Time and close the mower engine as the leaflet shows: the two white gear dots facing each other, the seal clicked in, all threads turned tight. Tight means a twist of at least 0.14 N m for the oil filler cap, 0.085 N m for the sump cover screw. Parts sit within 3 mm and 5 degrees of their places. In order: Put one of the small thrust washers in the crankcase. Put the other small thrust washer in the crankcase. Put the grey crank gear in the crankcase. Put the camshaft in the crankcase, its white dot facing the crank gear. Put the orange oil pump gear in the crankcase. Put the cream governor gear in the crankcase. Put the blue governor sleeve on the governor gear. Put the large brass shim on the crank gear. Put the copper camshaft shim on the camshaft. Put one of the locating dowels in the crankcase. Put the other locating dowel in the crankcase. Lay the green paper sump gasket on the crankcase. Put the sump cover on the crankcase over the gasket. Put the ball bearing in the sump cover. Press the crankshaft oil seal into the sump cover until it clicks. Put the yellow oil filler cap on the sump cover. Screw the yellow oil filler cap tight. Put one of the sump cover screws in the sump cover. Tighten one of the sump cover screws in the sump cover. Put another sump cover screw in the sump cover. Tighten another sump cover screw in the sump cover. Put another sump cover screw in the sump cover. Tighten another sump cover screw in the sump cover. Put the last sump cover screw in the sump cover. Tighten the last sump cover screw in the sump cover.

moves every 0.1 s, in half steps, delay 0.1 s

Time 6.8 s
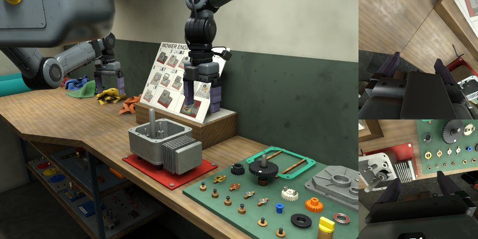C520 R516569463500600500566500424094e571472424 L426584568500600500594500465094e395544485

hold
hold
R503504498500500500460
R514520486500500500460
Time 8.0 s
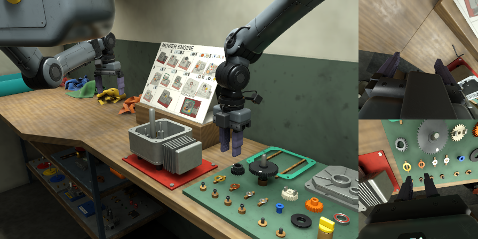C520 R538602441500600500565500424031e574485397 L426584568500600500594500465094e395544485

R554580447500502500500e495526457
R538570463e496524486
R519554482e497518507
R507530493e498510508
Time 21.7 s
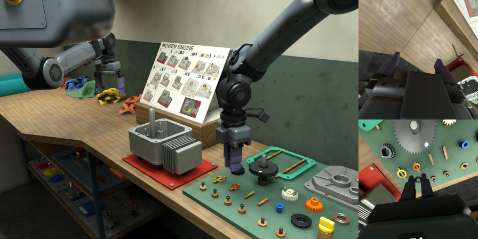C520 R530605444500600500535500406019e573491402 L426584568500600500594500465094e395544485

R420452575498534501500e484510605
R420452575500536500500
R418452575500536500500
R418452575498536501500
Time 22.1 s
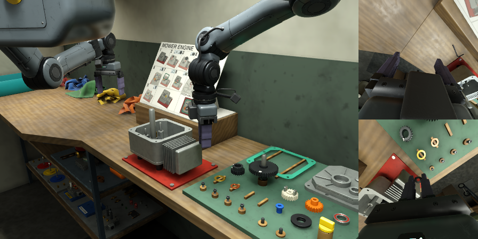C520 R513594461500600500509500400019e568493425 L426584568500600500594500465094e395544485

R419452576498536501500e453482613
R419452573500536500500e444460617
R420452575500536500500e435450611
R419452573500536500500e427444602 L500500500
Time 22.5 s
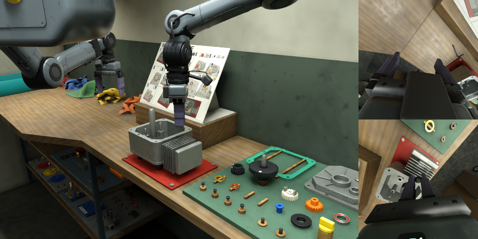C520 R495584477500600500482500402019e556486450 L426584568500600500594500465094e395544485

R419452573500534500500e421442591
R420452575500534500500e421448577
R423456571500534500500e424466563 Le500498500
R430478564501530502500e431490551
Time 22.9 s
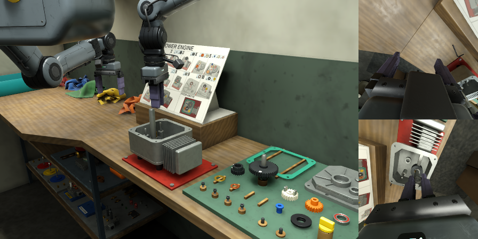C520 R477573494500600500458500409019e539476467 L426584568500600500594500465094e395543485

R441510552501526502500
R465548533501516502500
R484578516500508500500
R496578505
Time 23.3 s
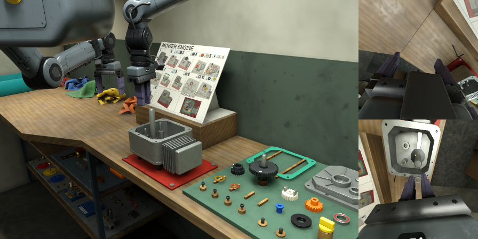C520 R469582502500600499446499416019e529483473 L426584568500600500594500465094e395544485

R498560501
R502532499
hold
hold
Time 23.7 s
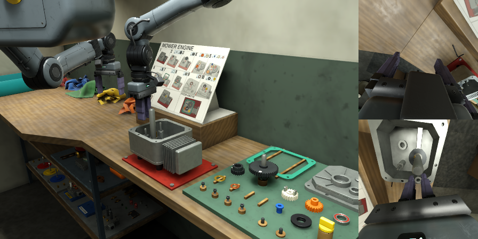C520 R468590502500600500446500416019e527488473 L426584568500600500594500465094e395544485

hold
hold
R500514500
R501528502
R500538500
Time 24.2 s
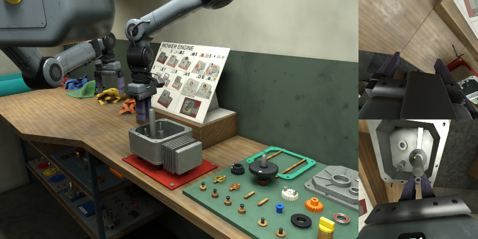C520 R469593502500600499446499416019e527490473 L426584568500600500594500465094e395544485

R500538500e493514500
R500530500
R501520502
R500518500
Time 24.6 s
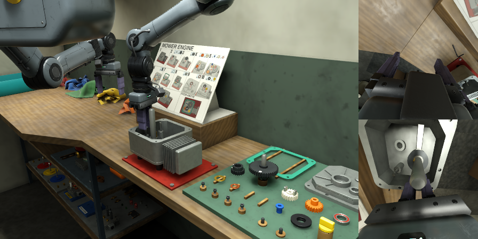C520 R469600502500600500446500416019e525493473 L426584568500600500594500465094e395544485

R500522500
R500526500
R500526500
R500516500
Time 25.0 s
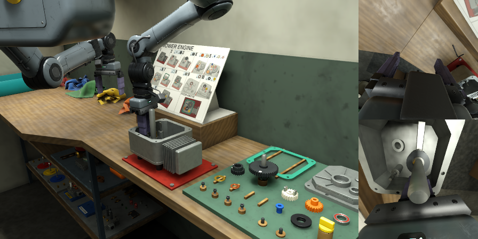C520 R469605502500600500446500416019e523496473 L426584568500600500594500465094e395544485

hold
hold
R500500500500500500510
R500500500500500500507
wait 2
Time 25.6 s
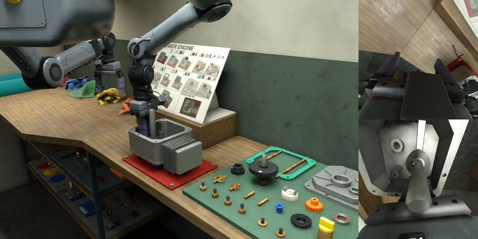C520 R469606502500600500446500416020e523497473 L426584568500600500594500465094e395544485

hold
hold
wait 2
R500470500
R500436500
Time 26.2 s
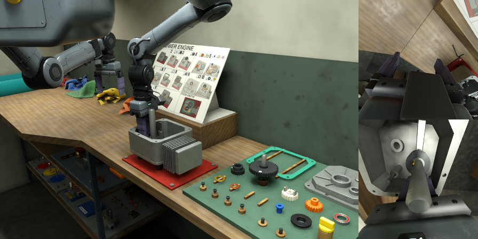C520 R468603502500600500446500416026e524495473 L426584568500600500594500465094e395544485

R501406502
R502390499e523430502
R509388496500494500500
R520400491500486500519e529422493
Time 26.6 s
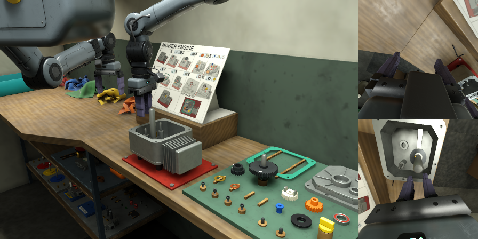C520 R469581502500600500447500415026e530481472 L426584568500600500594500465094e395544485

R545440477499470498500e543438481
R571484467499452498500e556464465
R591518456498438501500
R600536452500430500500
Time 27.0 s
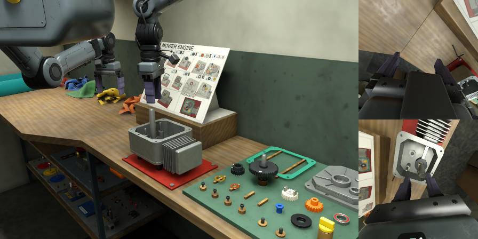C520 R484575495500600500478500402045e542472465 L426584568500600500594500465094e395544485

R604546450500428500500
R604546450500428500500
R605544449500428500500
R500500500500500500500
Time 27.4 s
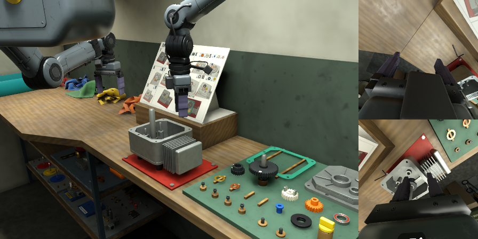C520 R507584484500600500532500405045e558474449 L426584568500600500594500465094e395544485

hold
hold
hold
hold
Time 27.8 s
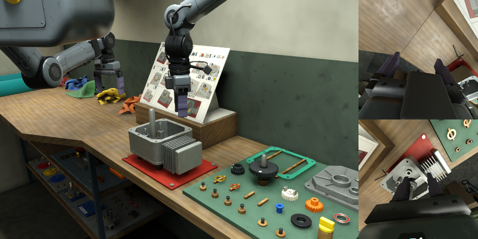C520 R501582486500600500519500402045e554474453 L426584568500600500594500465094e395544485

hold
hold
Le508494504
hold
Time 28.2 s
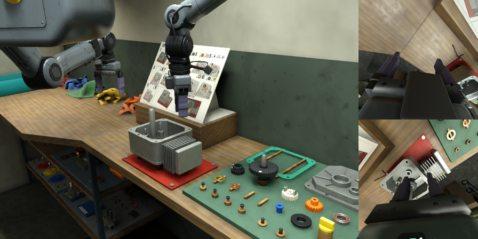C520 R501582487500600500519500402045e554474453 L426584568500600500594500465094e396543485

Le514490510
Le516486513
Le514486514
Le513484515
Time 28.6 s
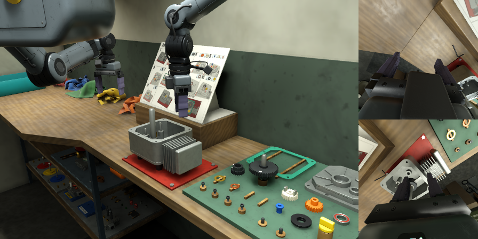C520 R501582487500600500519500402045e554474453 L426584568500600500594500465094e398541488

Le511482517
Le511480519
Le511480519
Le510478522
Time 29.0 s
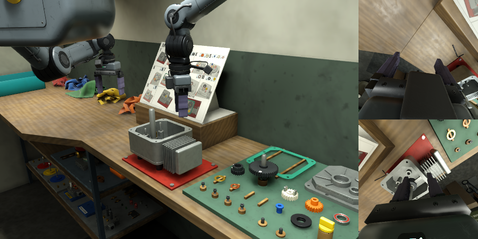C520 R501582487500600500519500402045e554474453 L426584568500600500594500465094e401537492

hold
hold
hold
R522510490500482500500e509494489
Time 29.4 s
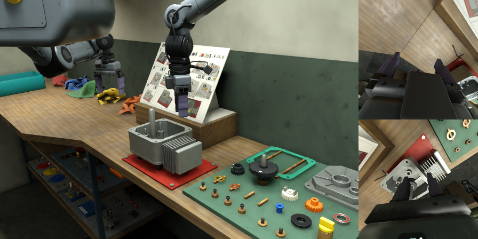C520 R501582487500600500519500402045e554474453 L426584568500600500594500465094e401535493

R548520478500462500500
R570528465500446500500e541510446 Le500500500
R583536459500434500500e549526426
R590540454500426500500e550530416
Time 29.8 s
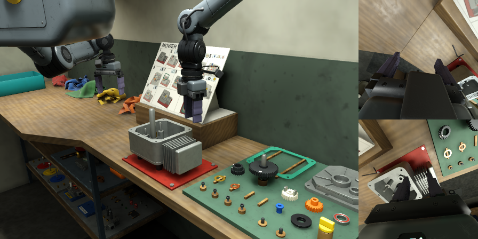C520 R515588480500600500555500416045e562476442 L426584568500600500594500465094e401535493

R593540455502424499500e545532409
R595542455502424499500e537526412
R591546456500426500500e529526418
R578566462500434500500e515532444
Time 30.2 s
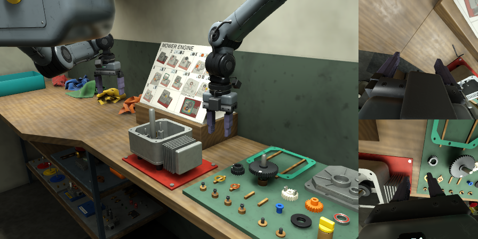C520 R535597470500600500591500459045e571482423 L426584568500600500594500465094e401535493

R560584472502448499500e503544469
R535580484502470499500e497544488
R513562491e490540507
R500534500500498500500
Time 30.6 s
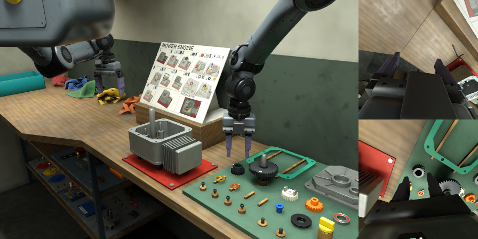C520 R544614466500600500598500482045e570491420 L426584568500600500594500465094e401535493

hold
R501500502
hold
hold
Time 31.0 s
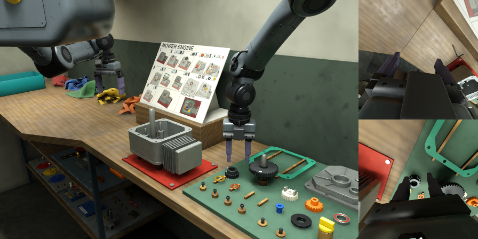C520 R544615466500600500598500482045e570492421 L426584568500600500594500465094e401535493

hold
R488498489500496500500
R477498477500492500500
R475500473500492500500
R479500480500494500500
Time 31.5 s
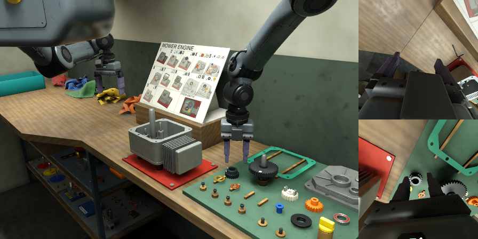C520 R541615463500600500599500486045e570492419 L426584568500600500594500465094e401535493

R489500491
R496500498
hold
hold
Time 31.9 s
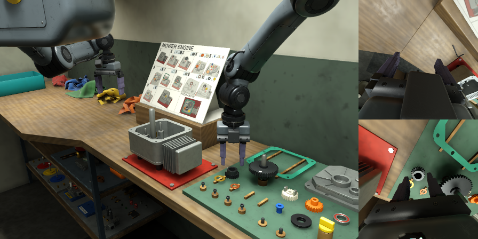C520 R539615461500600500599500488045e570492419 L426584568500600500594500465094e401535493

R500516500500490500500
R499530498500482500500
R497528499500486500500
R500518500
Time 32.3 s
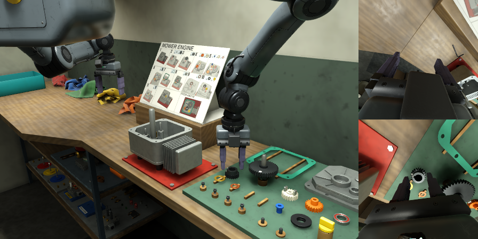C520 R538620461500600500600500497045e569495421 L426584568500600500594500465094e401535493

hold
hold
R500500500500500500480
hold
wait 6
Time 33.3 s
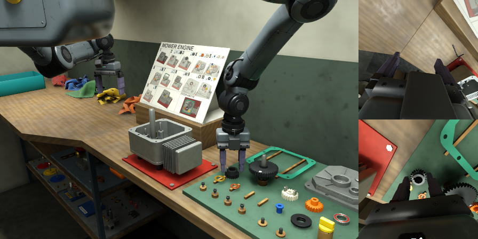C520 R538621461500600500600500497045e569495421 L426584568500600500594500465094e401535493

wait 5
R499500498500500500490
hold
hold
R500500500
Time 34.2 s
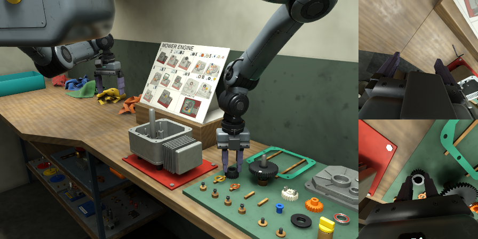C520 R538621461500600500600500497031e569495421 L426584568500600500594500465094e401535493

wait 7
R500476500
R500448500
R501418502
R498400504500506500500
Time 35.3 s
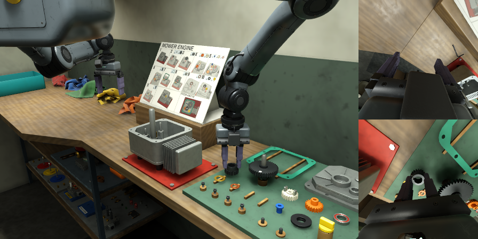C520 R538613460500600500600500497031e571490417 L426584568500600500594500465094e401535493

R481398511500524500500e510452486
R461406521500542500500e501464512
R446432531500556500500
R439456534498566501500
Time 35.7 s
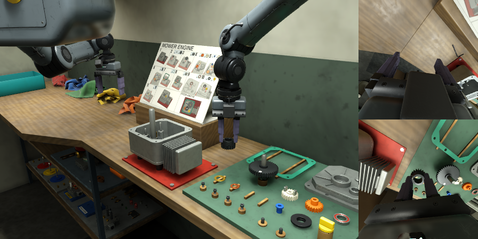C520 R533592464500600501597500475031e572482417 L426584568500600500594500465094e401535493

R436470533498570501500
R437474535500570500500
R437476535500570500500
R437476535500570500500e471502565
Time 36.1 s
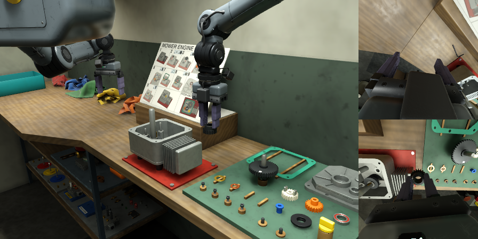C520 R519585471500600500571500430031e568484430 L426584568500600500594500465094e401535493

R437476535500570500500e470500563
R437474535500570500500e466496564
R437474535498570501500e461482567
R435474536498570501500e454464572
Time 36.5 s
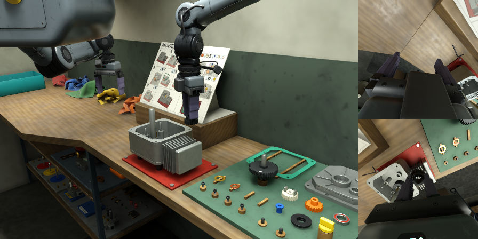C520 R505580479500600500526500403031e560482445 L426584568500600500594500465094e402535493

R437476535500570500500e452468566
R439476534500570500500e451480559
R437474535500572500500e450474555 Le504498502
R439474534500570500500e451474552
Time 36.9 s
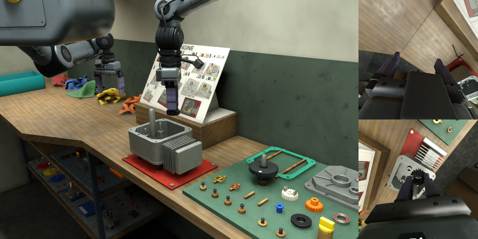C520 R491575487500600499473500404031e549476459 L426584568500600500594500465094e402535494

R438474537501568502500e446466546
R442482529500562500500e446482541
R460498522500546500500e463502527
R476514514501530502500e476514514
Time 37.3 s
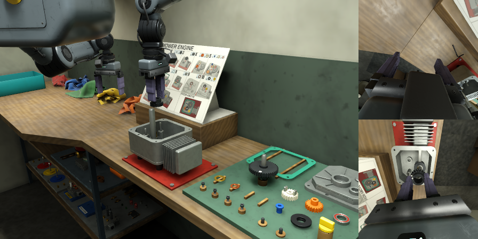C520 R478570494500600500432500427031e538472467 L426584568500600500594500465094e402535494

R489514505
R497504502500504500500
hold
hold
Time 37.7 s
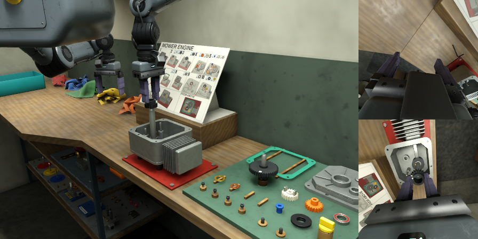C520 R476572495500600500425500434031e537474468 L426584568500600500594500465094e402535494

hold
R502508499
R502516499
R500520500
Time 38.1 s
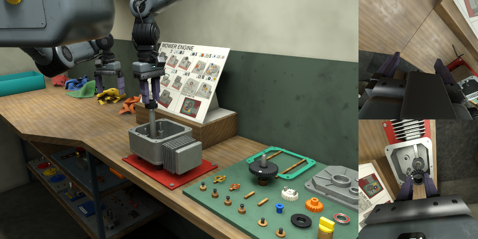C520 R476574495500600500425500434031e537475468 L426584568500600500594500465094e402535494

R498522501
R500534500
R500546500
R500554500
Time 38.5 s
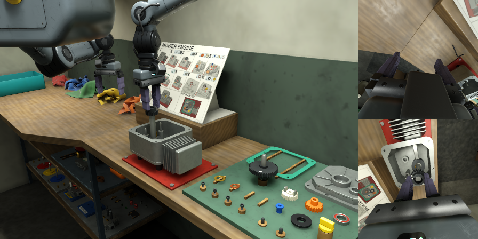C520 R476582495500600500425500434031e536480469 L426584568500600500594500465094e402535494

R500556500
R500554500
R500544500
R500524500e494510502
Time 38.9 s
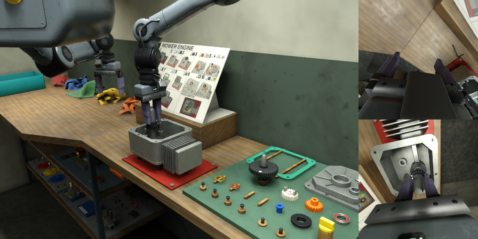C520 R476593495500600500425500434031e534488469 L426584568500600500594500465094e402535494

hold
hold
hold
R500500500
R500504500
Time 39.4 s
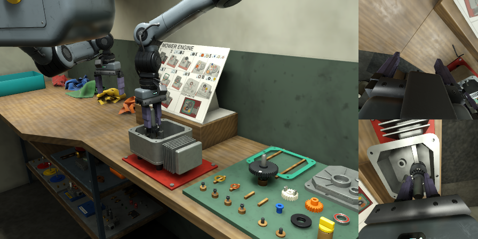C520 R476594495500600500425500434031e534487469 L426584568500600500594500465094e402535494

R500508500500502500500
R500510500
R500512500
R500512500
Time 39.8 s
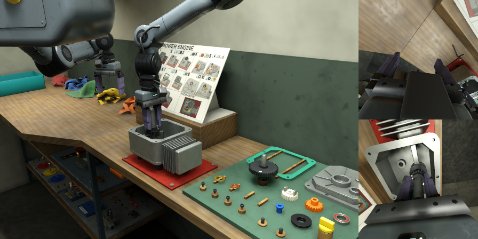C520 R476597495500600500424500435031e533489469 L426584568500600500594500465094e402535494

R500510500
R500510500
R500510500
R500510500
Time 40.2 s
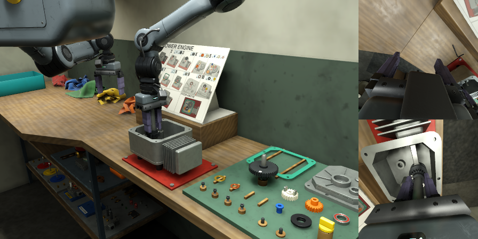C520 R476599495500600500424500435031e533491469 L426584568500600500594500465094e402535494

R500508500
R500504500
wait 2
R500500500500500500510
R500500500500500500508
hold
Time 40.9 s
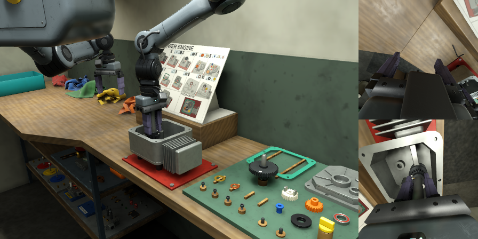C520 R476600495500600500424500435031e532491469 L426584568500600500594500465094e402535494

hold
hold
hold
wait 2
R500472500
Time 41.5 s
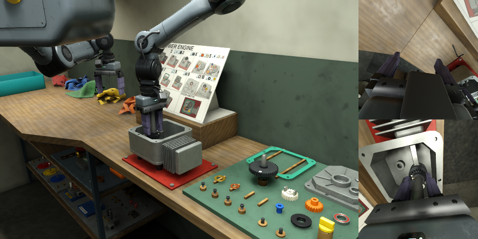C520 R476600495500600500424500435039e532491469 L426584568500600500594500465094e402535494

R500442500
R503414501e513446501
R504400499e518432498
R518406491
